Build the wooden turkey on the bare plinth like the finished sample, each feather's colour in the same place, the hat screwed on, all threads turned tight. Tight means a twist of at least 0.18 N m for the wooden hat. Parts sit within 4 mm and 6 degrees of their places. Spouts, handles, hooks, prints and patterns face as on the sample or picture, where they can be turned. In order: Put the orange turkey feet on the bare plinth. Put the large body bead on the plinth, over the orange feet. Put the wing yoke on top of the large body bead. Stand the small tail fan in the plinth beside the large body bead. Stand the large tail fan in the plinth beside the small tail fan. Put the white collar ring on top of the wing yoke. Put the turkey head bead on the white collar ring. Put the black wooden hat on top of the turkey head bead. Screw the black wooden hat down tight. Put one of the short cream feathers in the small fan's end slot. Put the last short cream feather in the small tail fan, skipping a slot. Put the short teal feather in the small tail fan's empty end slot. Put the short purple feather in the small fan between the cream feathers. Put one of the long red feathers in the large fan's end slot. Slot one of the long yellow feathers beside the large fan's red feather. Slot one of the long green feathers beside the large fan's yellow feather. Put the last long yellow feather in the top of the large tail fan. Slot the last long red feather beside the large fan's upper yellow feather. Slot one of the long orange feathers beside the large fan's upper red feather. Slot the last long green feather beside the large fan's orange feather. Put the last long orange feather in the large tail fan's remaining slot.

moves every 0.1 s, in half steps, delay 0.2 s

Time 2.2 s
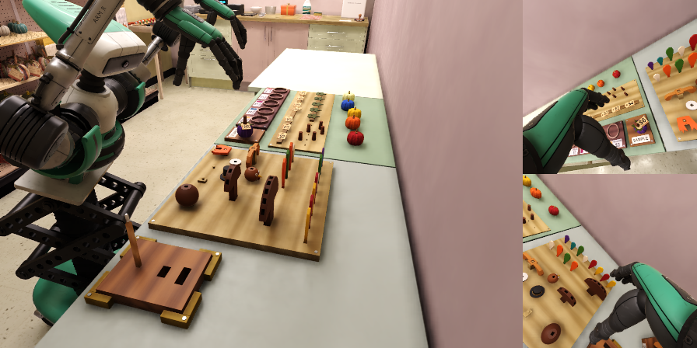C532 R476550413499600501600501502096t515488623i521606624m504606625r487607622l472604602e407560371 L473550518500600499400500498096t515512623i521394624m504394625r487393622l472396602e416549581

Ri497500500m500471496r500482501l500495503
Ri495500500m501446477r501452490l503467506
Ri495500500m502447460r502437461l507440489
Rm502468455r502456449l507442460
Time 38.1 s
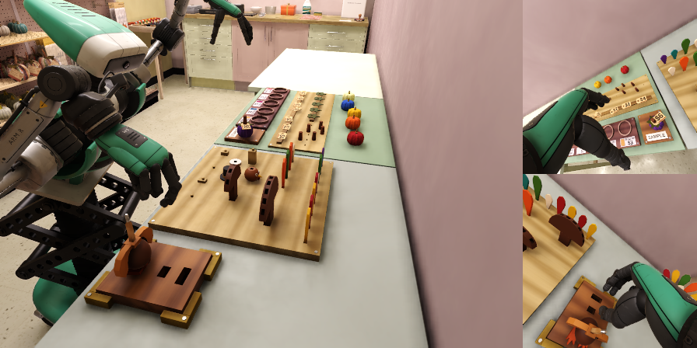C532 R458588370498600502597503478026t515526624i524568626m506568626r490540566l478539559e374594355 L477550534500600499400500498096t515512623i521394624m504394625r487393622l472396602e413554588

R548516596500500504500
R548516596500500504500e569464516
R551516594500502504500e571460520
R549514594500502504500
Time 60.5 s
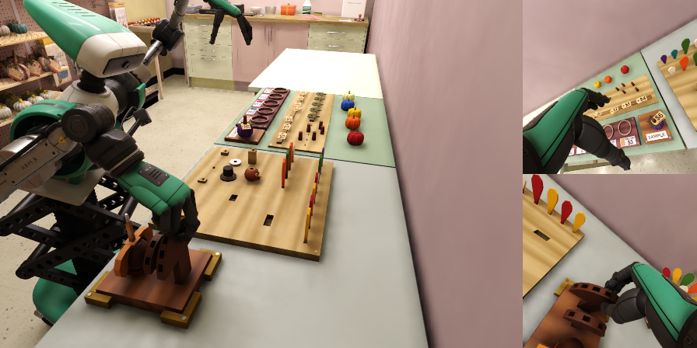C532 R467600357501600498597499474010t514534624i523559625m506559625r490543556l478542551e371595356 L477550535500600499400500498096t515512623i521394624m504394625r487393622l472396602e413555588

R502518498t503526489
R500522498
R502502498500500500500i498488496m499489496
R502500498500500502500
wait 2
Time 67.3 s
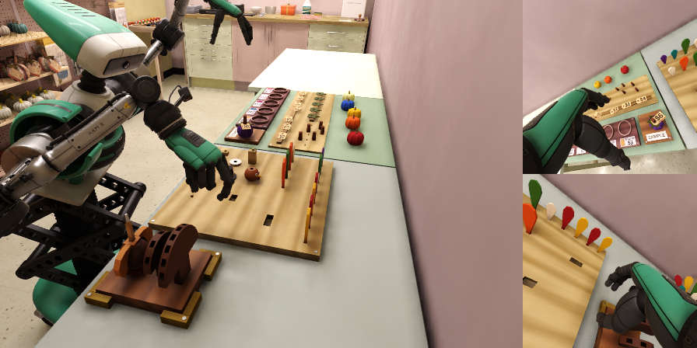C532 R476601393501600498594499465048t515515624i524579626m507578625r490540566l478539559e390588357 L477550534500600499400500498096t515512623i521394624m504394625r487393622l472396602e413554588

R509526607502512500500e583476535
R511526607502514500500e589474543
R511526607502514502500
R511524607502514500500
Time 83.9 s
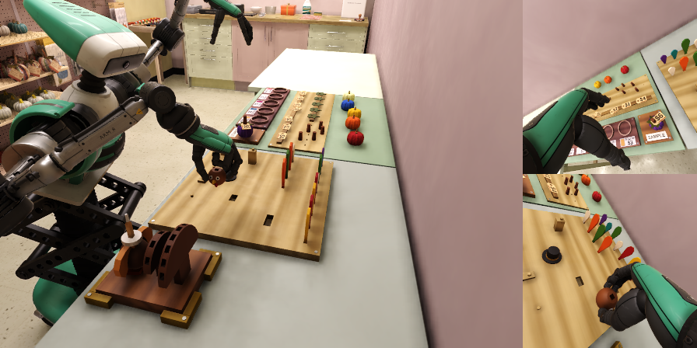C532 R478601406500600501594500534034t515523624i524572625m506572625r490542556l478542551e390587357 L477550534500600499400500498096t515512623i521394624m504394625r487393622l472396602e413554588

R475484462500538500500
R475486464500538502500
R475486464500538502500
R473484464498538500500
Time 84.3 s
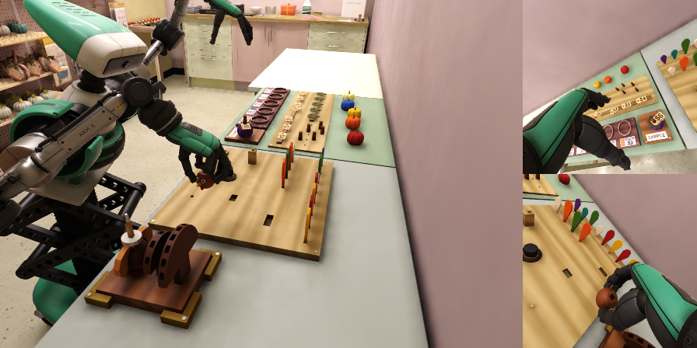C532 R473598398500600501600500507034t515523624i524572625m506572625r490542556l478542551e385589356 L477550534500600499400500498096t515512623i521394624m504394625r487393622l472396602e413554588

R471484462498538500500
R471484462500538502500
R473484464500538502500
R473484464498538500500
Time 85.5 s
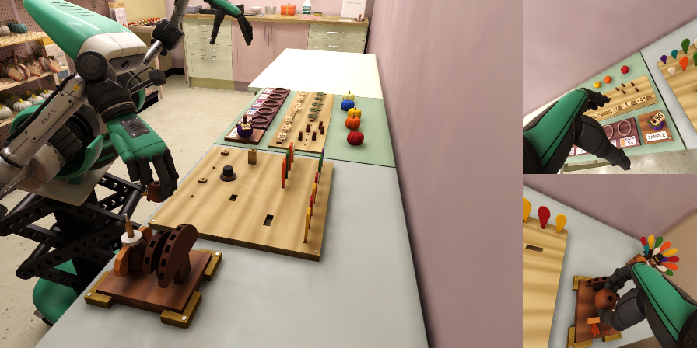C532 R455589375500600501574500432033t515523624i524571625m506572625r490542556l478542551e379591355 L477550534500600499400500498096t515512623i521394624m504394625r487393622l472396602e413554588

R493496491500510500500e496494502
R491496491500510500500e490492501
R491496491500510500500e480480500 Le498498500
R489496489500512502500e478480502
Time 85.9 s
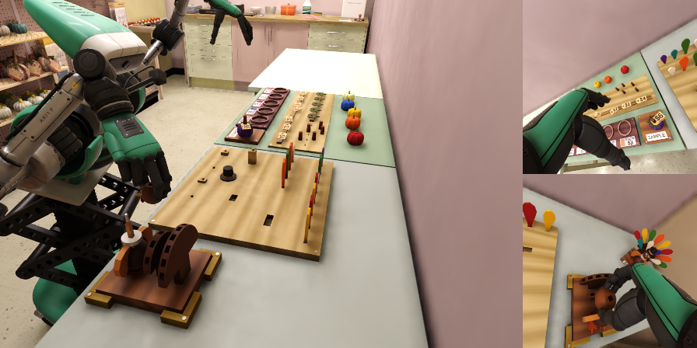C532 R454588373500600501568501427033t515523624i524571625m506572625r490542556l478542551e379591355 L477550534500600499400500498096t515512623i521394624m504394625r487393622l472396602e413554589

R484490479498522500500e469466506
R476486470498530500500e461458507
R469484465500536500500e459454511
R469482465500536500500e461456511
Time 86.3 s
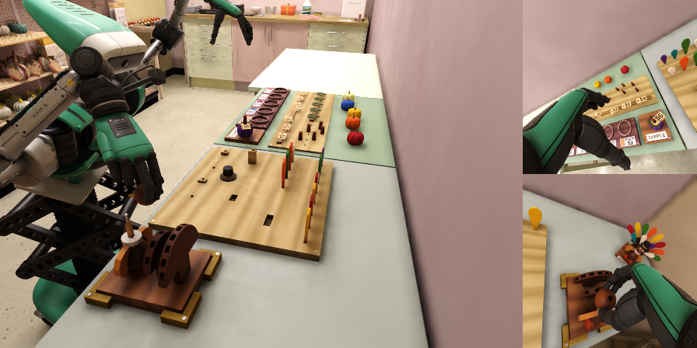C532 R451587370500600500560500420033t515523624i524571625m506572625r490542556l478542551e374586356 L477550534500600499400500498096t515512623i521394624m504394625r487393622l472396602e412554589

R476494474500528500500e467466511
R485504483500518500500e471476510
R493508491
hold
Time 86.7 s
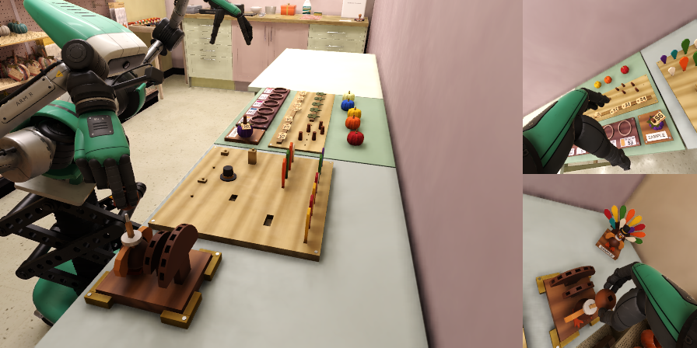C532 R445584363500600500539500408033t515523624i524571625m506572625r490542556l478542551e366577358 L477550534500600499400500498096t515512623i521394624m504394625r487393622l472396602e413554588

hold
hold
R500506500e492494503
R500512500e486490505
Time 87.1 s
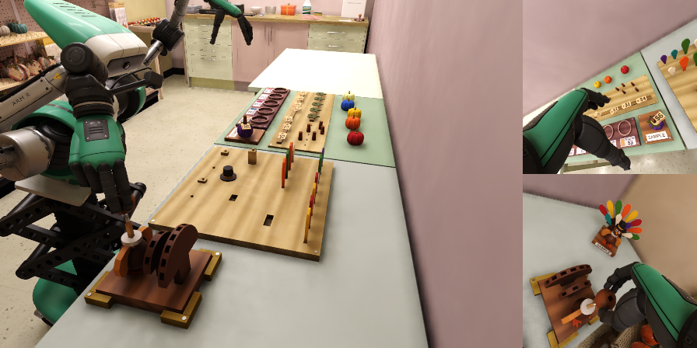C532 R444585362500600500536500407033t515523624i524571625m506572625r490542556l478542551e364576359 L477550534500600499400500498096t515512623i521394624m504394625r487393622l472396602e413555588

Re490492503
R500502500
hold
R500500500
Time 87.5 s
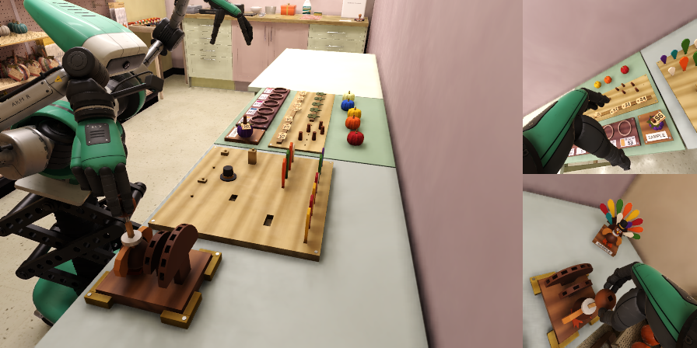C532 R444587362500600500536500407033t515523624i524571625m506572625r490542556l478542551e362574359 L477550534500600499400500498096t515512623i521394624m504394625r487393622l472396602e412554588

hold
R498502500506504500500e498496502
R498504498510506501500t501515497m500492497r500501499e498492504
R500506498508504501500e494488506
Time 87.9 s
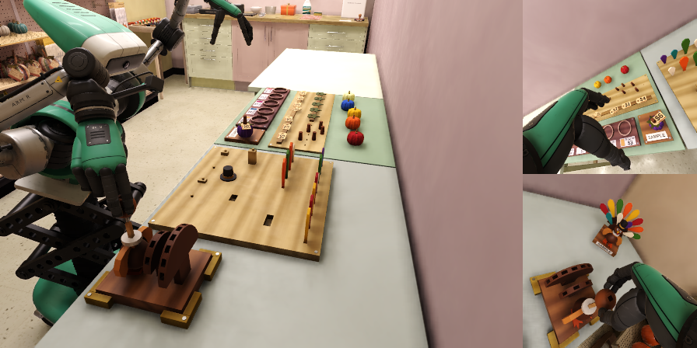C532 R445587362500600500536500407033t515523624i524571625m506572625r490542556l478542551e362574359 L477550534500600499400500498096t515512623i521394624m504394625r487393622l472396602e413554588

R500508500
R500510500e485486507
R498510500e485482511
R498508500e485484511
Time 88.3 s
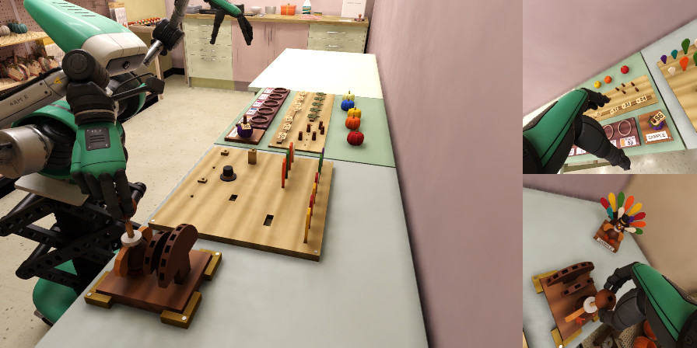C532 R445588362499600505534505406033t515523624i524570625m506571624r490543556l478542550e361573360 L477550534500600499400500498096t515512623i521394624m504394625r487393622l472396602e413554588

R500510500e487486509
R500510500e489486509
R500510500e489486509
R498508500e489486509
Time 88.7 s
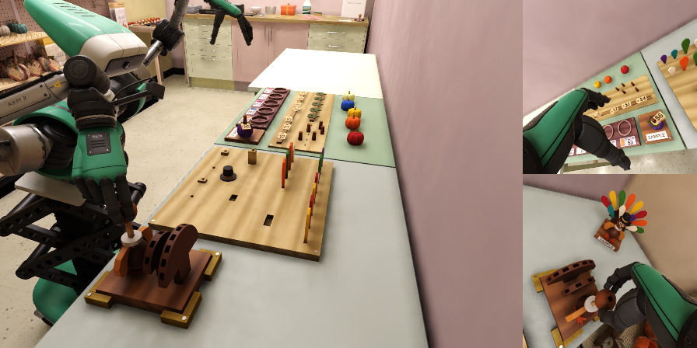C532 R444591362499600505534505406033t515523624i524570625m506571624r490543555l478542550e358569362 L477550534500600499400500498096t515512623i521394624m504394625r487393622l472396602e413555588

R498506500e489486507
Re494490506
R500504498
hold
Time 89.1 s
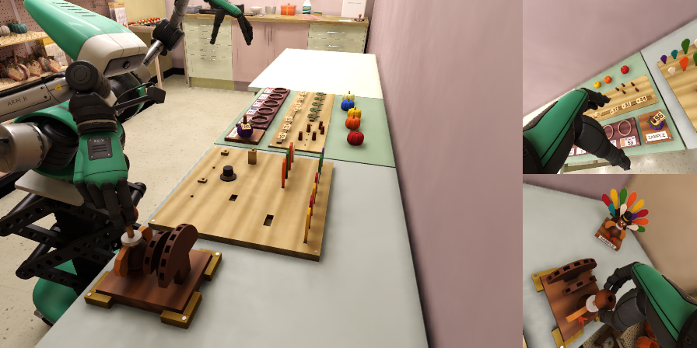C532 R444592362499600505534505406033t515523624i524570625m506571624r490543555l478542550e355566364 L477550534500600499400500498096t515512623i521394624m504394625r487393622l472396602e412554588

hold
hold
R500514500502496502500
R500528498504492504500
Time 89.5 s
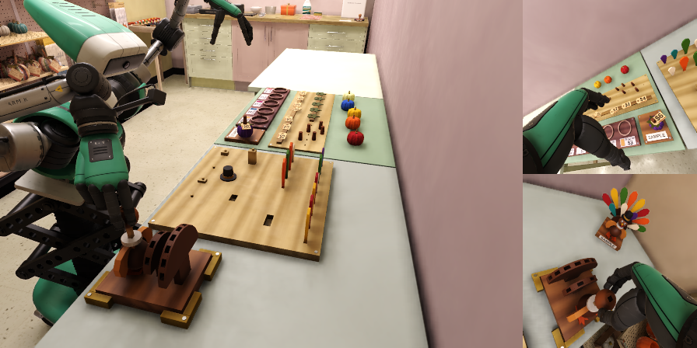C532 R445593362499600505534505406033t515522624i524570625m506571624r490543555l478542550e355566364 L477550534500600499400500498096t515512623i521394624m504394625r487393622l472396602e413554588

R502532498502488504500
R502524500500484504500
R500516500500484502500
R498508500500488500500t501513497i499495499m500495498
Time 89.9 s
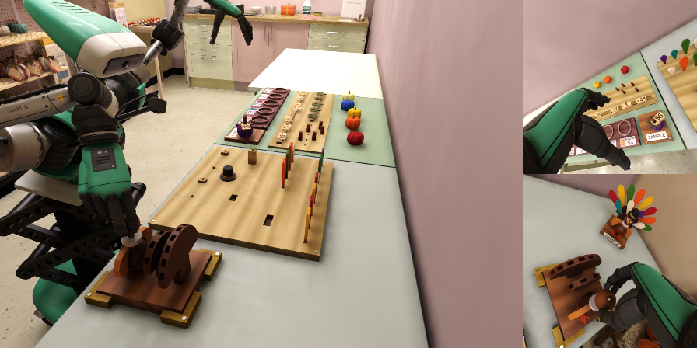C532 R445598362497600506538507408033t515522624i524570625m506571624r490543555l478542550e354567364 L477550534500600499400500498096t515512623i521394624m504394625r487393622l472396602e413554588

R498502500500494500500t500504500i500498500m500498500
R500500500t500499500i500501500m500501500
Rt500499500i500501500m500501500
Rt500498500i500502500m500502500
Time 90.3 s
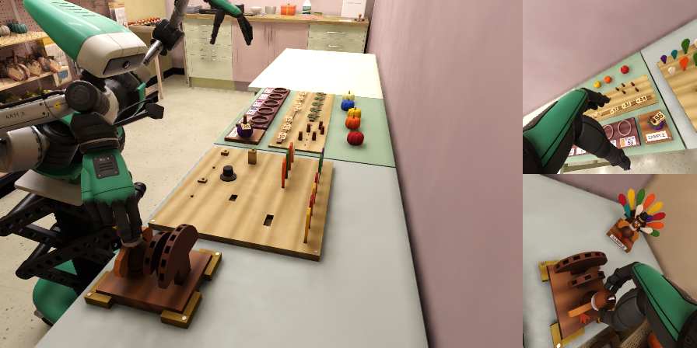C532 R444600362495600506546508412034t515522624i524571625m506571625r490543555l478542550e353568364 L477550534500600499400500498096t515512623i521394624m504394625r487393622l472396602e413554588

Rt500498500i500502500m500502500
Rt500494500i500506500m500506500r500499501l500499501
Rt500495500m500505500r500499502l501497503
Rr500499505l500499504
Ri500502500r500499504l501498504
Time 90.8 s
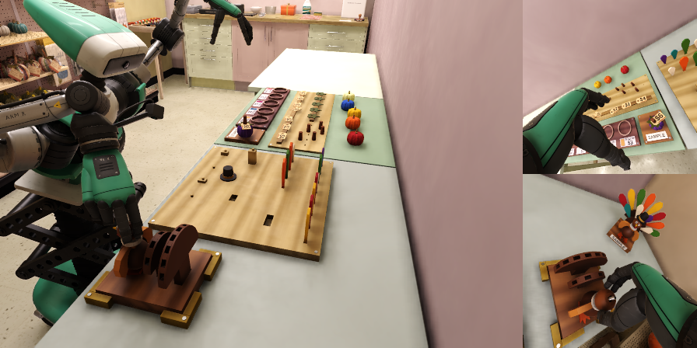C532 R445600362495600506546508412041t515518624i524574625m506575625r490543556l478542551e353568364 L477550534500600499400500498096t515512623i521394624m504394625r487393622l472396602e413554588

Rr500499506l501499505
Rr500499505
R500498500r500499505l500501503
R500496500r500500502l500500502
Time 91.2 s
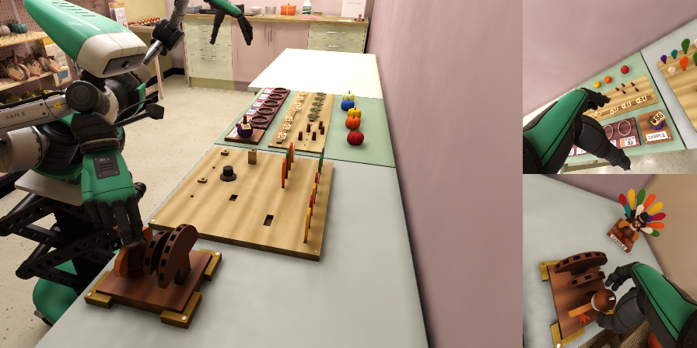C532 R445600362495600506546508412049t515515624i524579625m506578625r490541561l479539556e353568364 L477550534500600499400500498096t515512623i521394624m504394625r487393622l472396602e413554588

R500490500r500500501
R500476500l500500501
R500464502500498500500t500503500i500497500m500498500
R504466506500490500500i499498500m500499500
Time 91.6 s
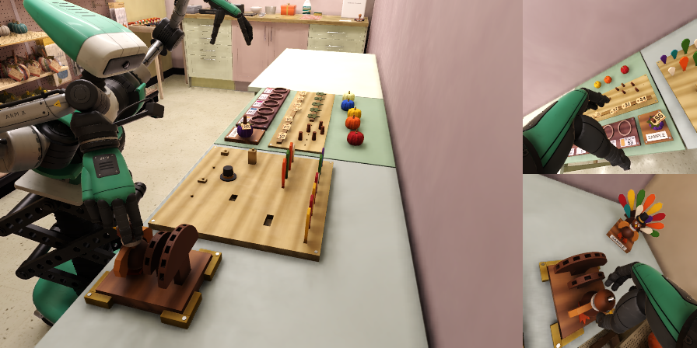C532 R445599362495600506546508412049t515515624i524579625m506578625r490540565l479539559e353568364 L477550534500600499400500498096t515512623i521394624m504394625r487393622l472396602e413554588

R509476513500480498500t500509499i499496499m500497499r500500499l500500499
R517490517500472498500t500501500i500499500m500500501r500500501l501500500
R520500522500466498500t500506499i500496500m500497500r500500499l500500499
R522506526502462498500t500499501i500499501m500499501r500500501l500500501
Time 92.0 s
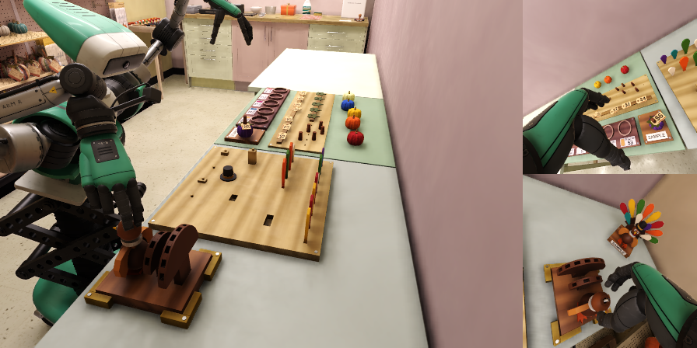C532 R446593363495600506553508415043t515518624i523576625m506577625r490540565l478539559e355568364 L477550534500600499400500498096t515512623i521394624m504394625r487393622l472396602e413554588

R522508528502462498500t500503500i500499500m500498500
R522508526500462498500t500498500
R522508526500462498500t500498500
R520508528500462498500
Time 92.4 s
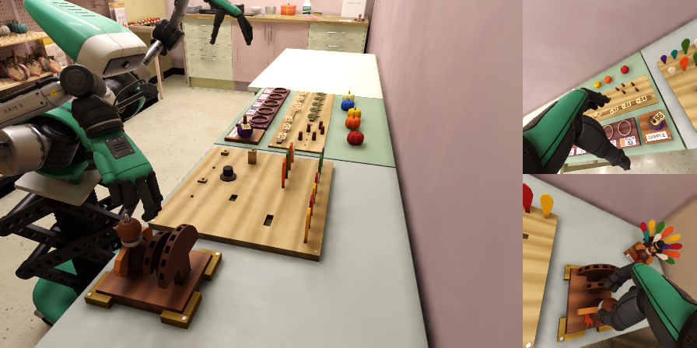C532 R450594368494600505573508432038t515521624i523574626m506575625r490540566l478539560e356571362 L477550534500600499400500498096t515512623i521394624m504394625r487393622l472396602e413554588

R518510528500462498500
R516512531500462498500
R513514533502462498500
R511516535502462498500
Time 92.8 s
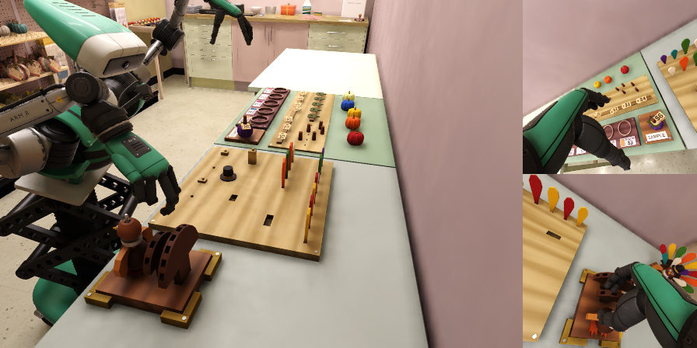C532 R455596374494600503589507455040t515519624i524574625m506574625r490540566l478539560e358574360 L477550534500600499400500498096t515512623i521394624m504394625r487393622l472396602e413554588

R511516535500462498500
R513516537500462498500
R513516537502462498500
R513514539502464498500
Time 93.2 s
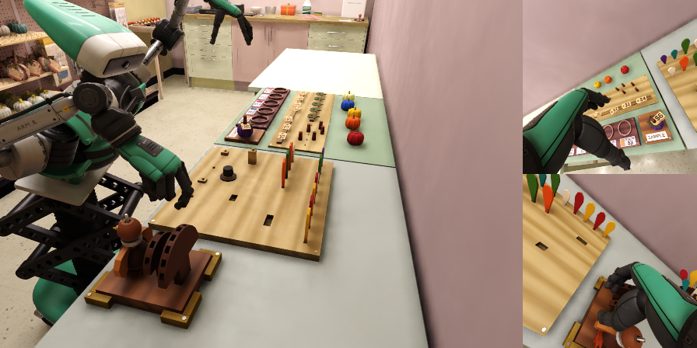C532 R457599381494600502598506482040t515519624i524574625m506574625r490540566l478539560e359577359 L477550534500600499400500498096t515512623i521394624m504394625r487393622l472396602e413554588

R513516539500464498500
R513516539500462498500
R513516541500462498500
R513514543502462498500
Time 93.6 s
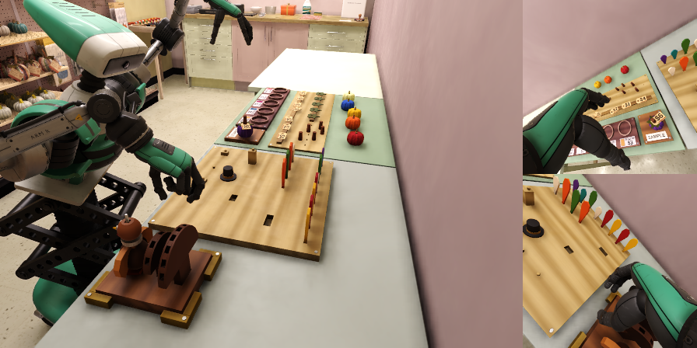C532 R460603390495600502599505510040t515519624i524574625m506574625r490540566l478539560e363580358 L477550534500600499400500498096t515512623i521394624m504394625r487393622l472396602e413554588

R515514543502462498500
R514514545500462498500
R516514547500462498500
R516512549500462498500
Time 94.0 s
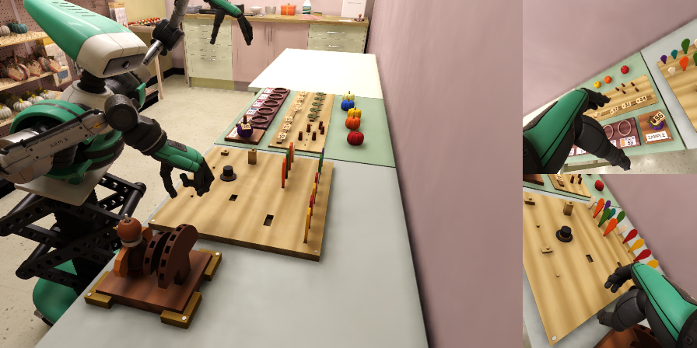C532 R463606399496600501593504538040t515519624i524574625m506574625r490540566l478539560e370583356 L477550534500600499400500498096t515512623i521394624m504394625r487393622l472396602e413554588

R516512551500462498500
R518512554500464498500
R520510556502464498500
R519510560502462500500
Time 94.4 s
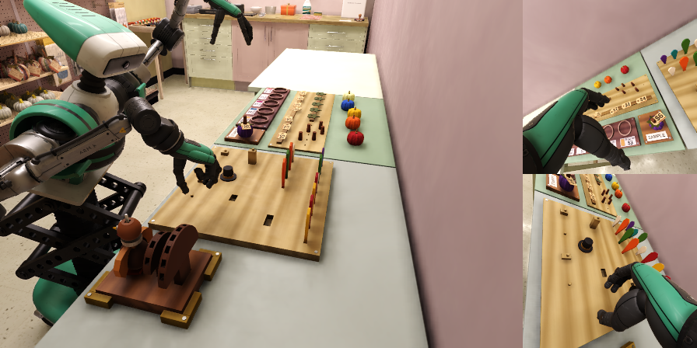C532 R467609409497600500578503562040t515519624i524574625m506574625r490540566l478539560e381589356 L477550534500600499400500498096t515512623i521394624m504394625r487393622l472396602e413554588

R521510564500462498500
R522508570500462498500
R524506576500462498500e587530535
R529506585500464498500e591524543
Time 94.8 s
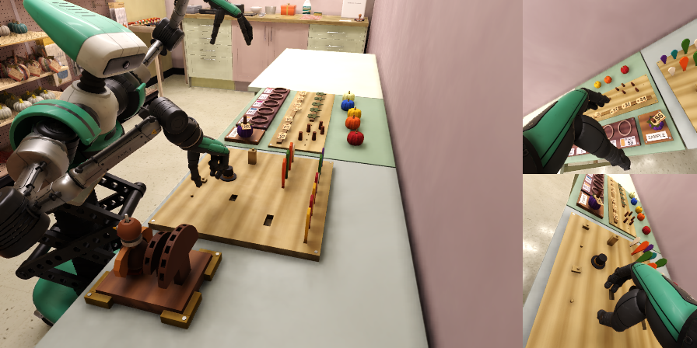C532 R471612422498600500558501581040t515519624i524574625m506574625r490540566l478539560e397597358 L477550534500600499400500498096t515512623i521394624m504394625r487393622l472396602e412554588

R529504589500466498500
R527508582500470498500
R523508568502478498500
R513512539502488498500
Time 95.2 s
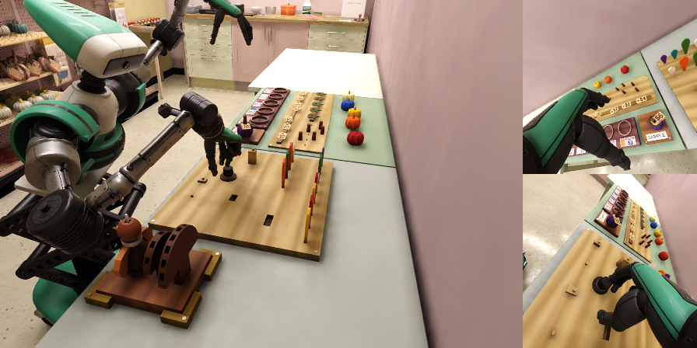C532 R477613440499600500534501594040t515519624i524574625m506574625r490540566l478539560e417603368 L477550534500600499400500498096t515512623i521394624m504394625r487393622l472396602e413555588

R503514514
R500510502500500500500
hold
R500500500
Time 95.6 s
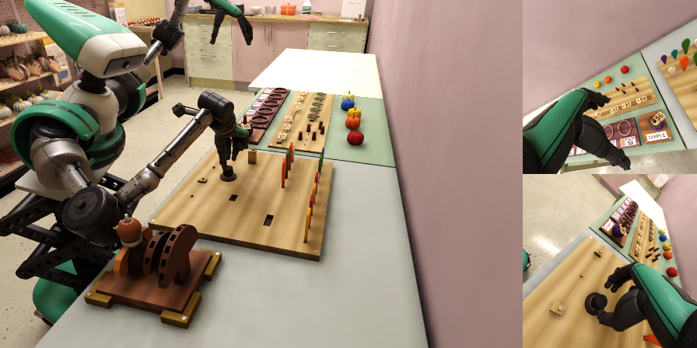C532 R480616449499600500524500597040t515519624i524574625m506574625r490540566l478539560e424605374 L477550534500600499400500498096t515512623i521394624m504394625r487393622l472396602e413554588

hold
R498502498
R498512498
R500524500
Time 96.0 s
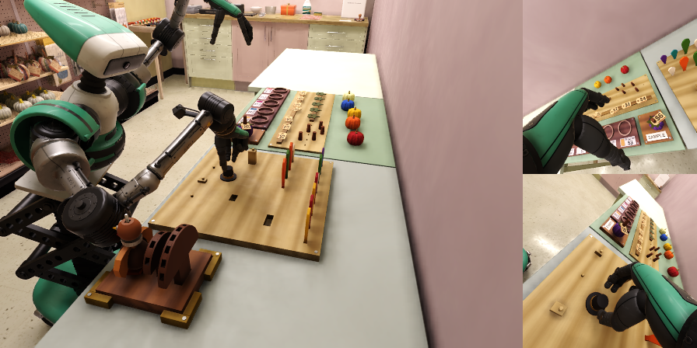C532 R480616449499600500524500597040t515519624i524574625m506574625r490540566l478539560e424605374 L477550534500600499400500498096t515512623i521394624m504394625r487393622l472396602e413554588

R500526500
R500522500
R498512500
hold
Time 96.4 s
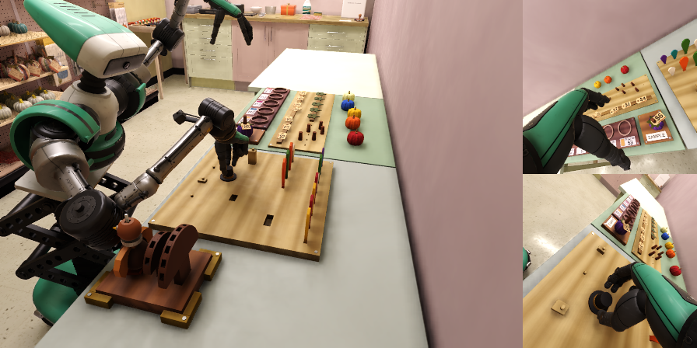C532 R480620449499600500524500597040t515519624i524574625m506574625r490540566l478539560e423607373 L477550534500600499400500498096t515512623i521394624m504394625r487393622l472396602e413554588

hold
Rt500503500i500497500m500497500
R500500500t500508500i500492500m500492500
Rt500512500i500488500m500488500
